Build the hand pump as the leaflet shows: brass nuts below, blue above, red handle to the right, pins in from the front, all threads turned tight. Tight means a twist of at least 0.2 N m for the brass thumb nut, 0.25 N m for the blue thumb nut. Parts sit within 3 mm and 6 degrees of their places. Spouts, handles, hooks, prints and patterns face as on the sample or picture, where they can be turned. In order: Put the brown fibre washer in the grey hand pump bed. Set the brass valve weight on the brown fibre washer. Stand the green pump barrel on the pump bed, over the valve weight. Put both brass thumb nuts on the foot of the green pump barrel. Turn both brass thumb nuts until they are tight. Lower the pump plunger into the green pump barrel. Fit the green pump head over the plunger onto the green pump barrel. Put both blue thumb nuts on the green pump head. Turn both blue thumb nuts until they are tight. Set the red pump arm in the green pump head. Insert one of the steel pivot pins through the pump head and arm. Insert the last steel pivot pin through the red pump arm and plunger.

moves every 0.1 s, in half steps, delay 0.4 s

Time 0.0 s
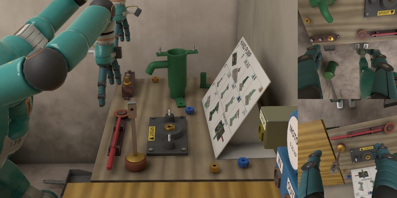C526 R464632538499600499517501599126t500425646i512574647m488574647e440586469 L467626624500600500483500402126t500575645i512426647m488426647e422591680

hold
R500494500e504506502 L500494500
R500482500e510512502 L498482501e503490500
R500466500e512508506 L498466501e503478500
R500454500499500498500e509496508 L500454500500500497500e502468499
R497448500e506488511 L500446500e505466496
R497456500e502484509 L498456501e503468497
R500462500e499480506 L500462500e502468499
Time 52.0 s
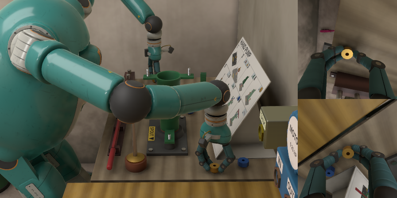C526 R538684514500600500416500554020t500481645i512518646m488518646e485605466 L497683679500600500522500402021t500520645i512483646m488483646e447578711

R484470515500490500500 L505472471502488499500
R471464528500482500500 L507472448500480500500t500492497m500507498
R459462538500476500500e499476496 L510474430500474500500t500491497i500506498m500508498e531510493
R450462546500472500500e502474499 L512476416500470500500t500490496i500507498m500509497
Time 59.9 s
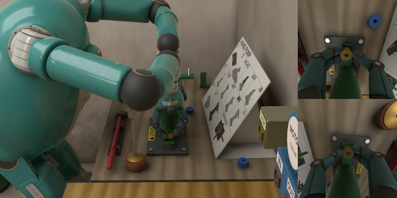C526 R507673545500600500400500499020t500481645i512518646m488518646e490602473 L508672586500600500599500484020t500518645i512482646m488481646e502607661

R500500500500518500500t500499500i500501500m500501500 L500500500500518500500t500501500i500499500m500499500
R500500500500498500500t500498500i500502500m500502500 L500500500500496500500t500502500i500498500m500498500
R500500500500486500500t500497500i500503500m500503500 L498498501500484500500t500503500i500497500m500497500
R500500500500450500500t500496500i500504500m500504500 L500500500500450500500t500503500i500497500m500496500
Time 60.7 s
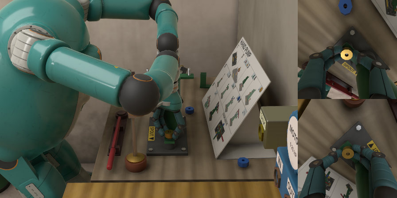C526 R507673545500600500421500561025t500478645i512520646m488521646e489605472 L508672586500600500568500426026t500522645i512479646m488479647e503603660

R500500500500394500500t500504500i500496500m500496500 L500502500500394500500t500496500i500504500m500504500
R500498500499394498500t500505500m500495500 L500500500500394500500i500505500m500505500e498512501
R498500501499402498500t500505500 L498500501499402498500m500505500
R498500501500444500500t500501500i500496500m500495500 L500500503499444498500t500496500i500505500m500505500
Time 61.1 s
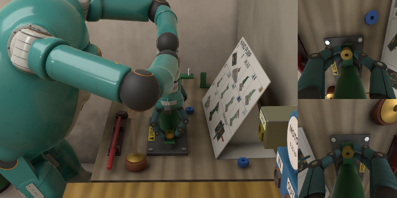C526 R506673545500600500400500490030t500475645i512523646m488523646e490602473 L508672587500600500600500493031t500524645i512477647m488476647e502606661

R500500500500492500500t500501500i500500501m500499500e501492502 L500500500500492500500t500498499i500502499m500502499
R500500500500546500500t500506498i500497499m500497499 L502500499501546502500t500493498i500505498m500506498
R500500500501586502500t500511496i500493498m500494498 L502500499501586502500t500489496i500508497m500509497
R502502499501604502500t500514495i500491497m500491497 L502500499500604500500t500488496i500509497m500509497
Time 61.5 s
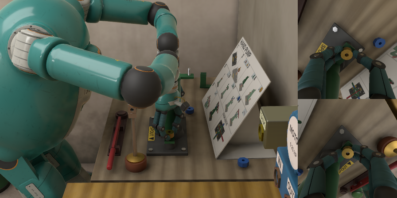C526 R506673545500600500432500426023t500479646i512520646m488519647e491600473 L508672587500600500579500561024t500521645i512481647m488480647e502609662

R500500497500606500500m500491497 L502500499500606500500t500488496i500510497m500510497
R499500498500606500500i500491497m500490497 L499500498501606502500m500511497
R499500498500608500500e497508497 L499498498501606502500
R499500498501608502500 L499498498501608502500
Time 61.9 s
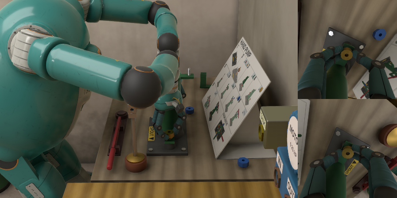C526 R507673545500600500408500460021t500480645i512518646m488518646e490600473 L508672587500600500597500524021t500519645i512481646m488481647e502608661

R499500498501598502500t500513495 L499500498500600500500e505480496
R499500498500562500500 L499500498500562500500
hold
hold
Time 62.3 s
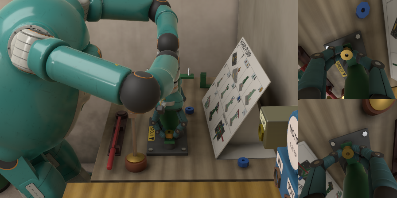C526 R507673545500600500408500538020t500481645i512518646m488518646e490603473 L508672586500600500585500447020t500519645i512482646m488481647e503605661

R499498498500500500500 L500498500500500500500
hold
Rt500510497i500494498m500493498 Lt500491497i500507498m500507498
R500500500500498500500t500503499i500498499m500497499 L500500500500498500500t500497499i500502499m500503499
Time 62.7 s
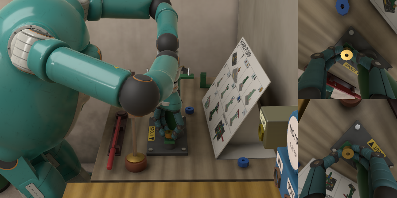C526 R507673545500600500428500570020t500481645i512518646m488518647e489605472 L508672586500600500559500419020t500519645i512482646m488482647e503603660

R500500500500496500500t500499500i500501500m500501500 L500500500500496500500t500501500i500499500m500499500
R500500500500492500500t500498500i500502500m500502500 L500500500500494500500t500502500i500498500m500498500
R500500500500484500500t500497500i500503500m500503500 L500500500500486500500t500503500i500497500m500497500
R500500500500452500500t500496500i500504500m500504500 L500500500500450500500t500504500i500496500m500496500
R500500500500416500500 L501500502500414500500
R501498502499398498500t500498500m500503500 L501500502499398498500
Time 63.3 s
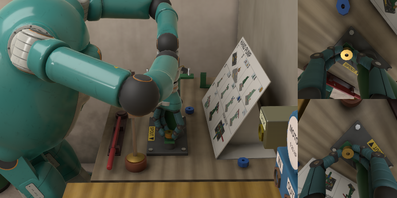C526 R507673545500600500427500568022t500479645i512519646m488519647e489605472 L508672586500600500560500420023t500520645i512481647m488480647e503603660

R503498503499394498500i500502500 L500500503499396498500i500498500
R500500503500394500500e505482503 L498500501499396498500
R498500501500394500500t500504500i500496500m500495500 L498500501500394500500t500496500i500504500m500505500e497510500
R500500500499396498500t500505500 L500500500500394500500t500495500i500505500m500506500
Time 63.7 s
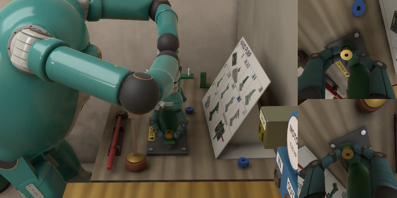C526 R506673544500600500404500529030t500475645i512523646m488523647e490604472 L508672586500600500589500455031t500524645i512477647m488477647e503604661

R498500501499404498500t500505500m500495500 L501500502499402498500t500495500i500505500m500506500
R498500501500442500500t500505500i500495500m500495500 L500502503500442500500t500495500i500505500m500506499
R500500500500492500500t500501500i500498500m500499500 L501500502500492500500t500498499i500502499m500503498
R500500500500546500500t500505498i500497499m500496499 L500500500500546500500t500493497i500505498m500507497
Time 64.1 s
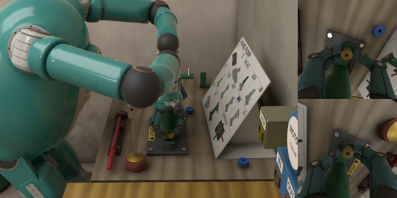C526 R507673545500600500412500452028t500477645i512522646m488522647e491600473 L508672587500600500595500532029t500523645i512478647m488478647e502608661

R500500500501586502500t500510496i500494498m500493497 L500500500500586500500t500489495i500509496m500511496
R502500499501604502500t500514495i500492497m500490496 L500500500501604502500t500490496i500508497m500509497
R502500499500606500500t500513495i500492497 L500500500501608502500t500493498i500506499m500507498
R499500498500606500500t500513495i500491497m500490496e499508498 L500498500501606502500t500491497i500506498m500508497e507478497
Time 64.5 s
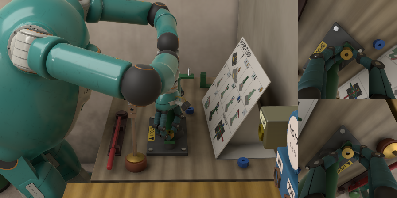C526 R506673545500600500429500430023t500479646i512519647m488519647e491599473 L508672587500600500582500557023t500520646i512480647m488480647e501610662

R499498498500606500500 L500498500500606500500t500490496i500507498m500509497
R499498498500606500500m500490497 L500500500500606500500t500488496i500508497m500510497
R499500498500600500500t500510497i500494498m500492498 L500498500500600500500t500491497i500506498m500508498
R499500498501560502500t500503499i500498499m500497499 L500498500500560500500t500497499i500502499m500503499
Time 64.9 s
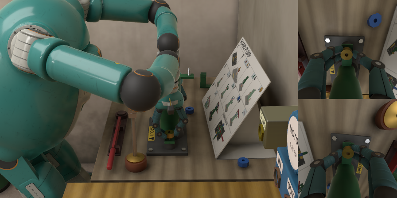C526 R507673545500600500400500499020t500481645i512518646m488518646e490602473 L508672586499600500599500483021t500519645i512481646m488481646e502607661

Rt500499500i500501500m500501500 Lt500501500i500499500m500499500
R500500500500498500500t500498500i500502500m500502500 L501498502502498499500t500502500i500498500m500497500
R500500500500486500500t500497500i500503500m500503500 L501500502502484499500t500503500i500497500m500496500
R500500500500450500500t500496500i500504500m500504500 L500500500500450500500t500503500i500497500
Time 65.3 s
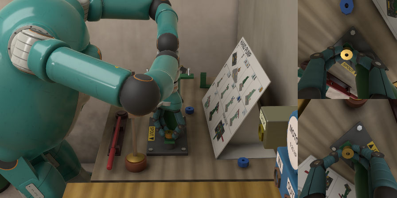C526 R507673545500600500425500566020t500481645i512518646m488518647e490605473 L508672586500600500562500422021t500519645i512482646m488482647e503604661

R500500500499414498500i500503500 L500500500498414501500i500497500e497506503
R501500502499398498500 L500500500499398498500m500498500
R501498502500394500500i500501500 L501500502499396498500t500501500i500498500
R498500501500394500500i500501500m500501500 L498502501500396500500t500501500
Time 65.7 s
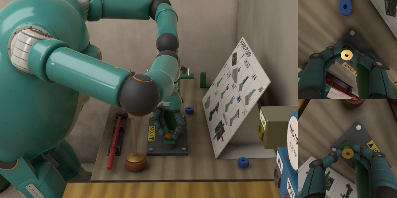C526 R507673545500600500421500561025t500478646i512520646m488520647e489605472 L508672586500600500568500426027t500522645i512479646m488478647e503603661

R500500503499394498500t500504500i500497500m500495500e505482503 L500500503500394500500t500496500i500503500m500505500
R500500503499396498500t500505500i500496500 L498500501499394498500
R500500503500404500500t500505500m500495500 L501500502500402497500i500504500m500505500
R500500500500442500500t500505500i500496500m500495500 L500500500500442500500t500496500i500504500m500505500
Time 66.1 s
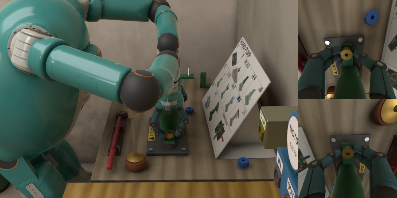C526 R507673545500600500401500490031t500475646i512523646m488523647e490602473 L508672587500600500600500493031t500524645i512477646m488476647e502606661

R502500499500492500500t500501500i500499500m500499500 L500500500500492500500t500496500i500504500m500501499
R502500499500546500500t500505498i500496499m500496498 L500500500500546500500t500501500i500504500e504486499
R502500499500586500500t500510496i500493498m500492497 L502500499500586500500t500497499i500501500m500504499
R502500499500604500500t500513495i500491497m500489496 L502500499501604502500t500492497i500505498m500508498
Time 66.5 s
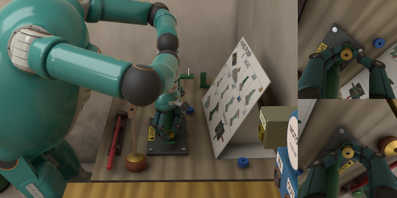C526 R506673545500600500432500427023t500479646i512521646m488519647e491599473 L508672587500600500579500561024t500521645i512480646m488479647e501610662

R500500497501606502500m500490497 L502500499501608502500t500490497m500509498
R500498497501606502500t500513495i500491497m500490497e496506495 L500500497501608502500i500506498m500508498
R500498497500608500500 L499500498501606502500i500506498m500508498
R499500498500608500500 L499500498500606500500t500491497
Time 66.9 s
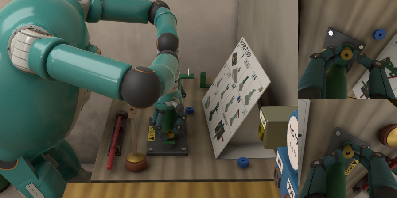C526 R507673545500600500408500460021t500480645i512519646m488518646e491600473 L508672587500600500597500524023t500520645i512481647m488480647e502608662

R497498497500598500500t500510497i500493498m500492498 L500500500500598500500t500493497i500505498m500506498
R497498497500560500500t500503499i500498499m500497499 L500500500501560502500t500498499i500502499m500502499
R499500498500518500500t500499500i500501500m500501500 Lt500501500i500499500m500499500
R499500498500496500500t500498500i500502500m500502500 L500498500500498500500t500502500i500497500m500498500e500492500
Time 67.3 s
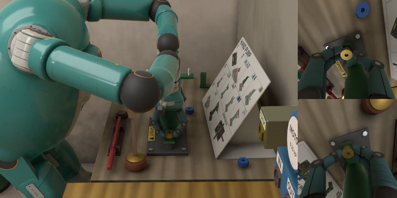C526 R507673545500600500408500538020t500481645i512519646m488518647e490603473 L508672586500600500584500446021t500519645i512482646m488481647e503605661

R499500498500484500500t500497500i500503500m500503500 L500498500499484498500t500503500i500496500m500496500
R500500500500450500500t500496500i500504500m500504500 L500500500499450498500t500504500i500496500m500496500
R498500501498414501500t500497500i500503500 L498502501500414500500t500503500
R500498503500398500500m500503500 L501500502500398500500m500498500
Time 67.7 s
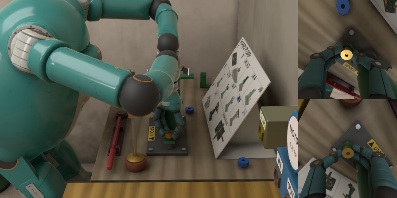C526 R507673545500600500427500568023t500479645i512520646m488519647e489605472 L508672586500600500560500420023t500520645i512481646m488480647e503604660

R501500502500396500500t500499500 L501500502499396498500t500501500
R501500502499396498500e505482503 L500500500499396498500t500501500e498510504
R500500503499394498500t500504500i500496500m500495500 L498500501499394498500t500496500i500503500m500505499
R498498501500394500500t500505500i500495500m500494500 L500500503499394498500i500504500
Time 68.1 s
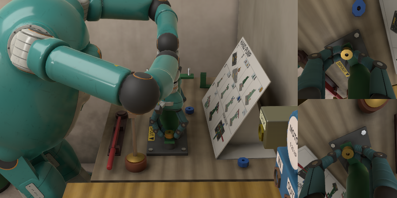C526 R506673545500600500404500529030t500476646i512523646m488523647e490604473 L508672586500600500589500455031t500524645i512477646m488476647e503604661

R498500501500402500500t500505500 L500500503500402500500t500495500m500505500
R500500500500442500500t500505500i500495500m500495499 L500500500500442500500t500495500i500504500m500504500
R500500500500492500500t500501499i500499500m500498499 L500500500500492500500i500504500m500499500
R500500500500548500500t500506498i500496499m500495498 L500500500500548500500t500499500i500499500m500501500
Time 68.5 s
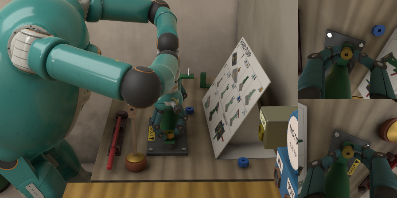C526 R507673545500600500412500452028t500477646i512522646m488522647e491600473 L508672587500600500595500532029t500523645i512477646m488477647e502607661

R500500500500588500500t500511496i500493497m500491497 L502500499501588502500t500495498i500503499m500505499
R500500500500602500500t500512496i500492497e499506498 L500500497501602502500t500491496i500507497m500509497e506478495
R500500500500606500500t500509497i500495498m500493498 L499500498501606502500t500487495i500510497m500511497
R500500500501606502500 L499500498500606500500
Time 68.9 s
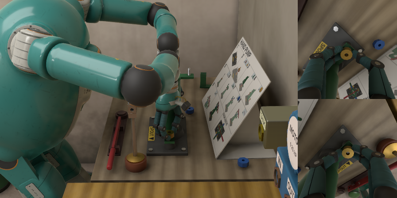C526 R507673545500600500429500430023t500479646i512519647m488519647e491599473 L508672587500600500582500557023t500519646i512481647m488479647e501610662

R499500498503606500500 L499500498500606500500
R499498498502606499500t500509497i500494499m500493498 L499498498501608502500
R499500498500600500500i500495499 L499498498501600502500
R500500500500562500500 L500500500501562502500
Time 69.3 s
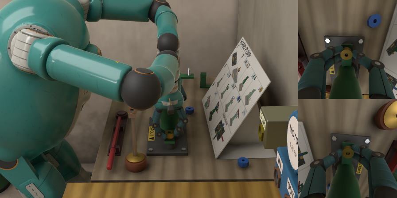C526 R507673545500600500400500499021t500480645i512518646m488518646e490601473 L508672586500600500599500484020t500518645i512482646m488481646e502606661

R500500500500522500500i500495498 L498500501500522500500
hold
hold
R500498500500498500500t500504498i500497499m500497499 L500498500500498500500t500494498i500504499m500505499
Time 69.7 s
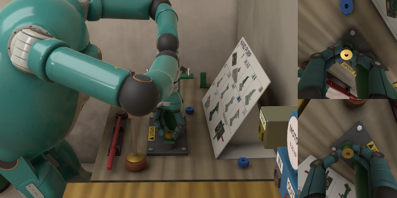C526 R507673545500600500425500567021t500480645i512518646m488518647e489605472 L508672586500600500562500421020t500518645i512482646m488481647e503604660

R500498500500496500500t500500501i500500501m500500501 L500498500500496500500t500499500i500500501m500500501
R500500500500494500500t500498500i500501500m500502500 L500500500500492500500t500502500i500498500m500498500
R500500500500486500500t500497500i500503500m500503500 L498500501500484500500t500503500i500497500m500497500
R500500500500450500500t500496499i500504499m500504499e504486502 L501500502500450500500t500504499i500496499m500496499e500500503
